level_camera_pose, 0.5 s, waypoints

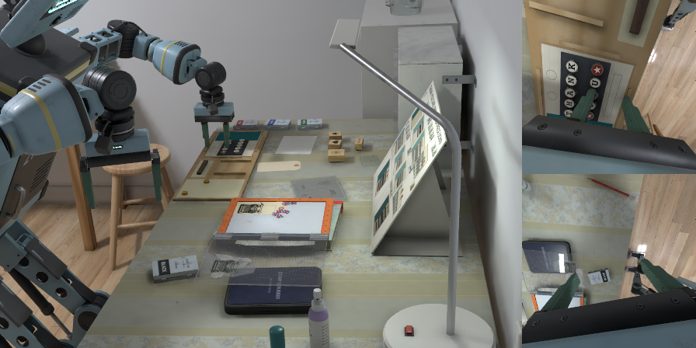R -290 554 1218, -2 100 -2, -98 -2 -18, 110. L -189 779 2064, -1 100 0, -99 -1 16, 49. Base. Camera 808, -3 40 92, 100 7 0
R427639555498600498402498482110 L453695766499600500401499516049 B500500500

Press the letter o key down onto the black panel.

R428638555498600499402498482110 L452694763499600500401499516050
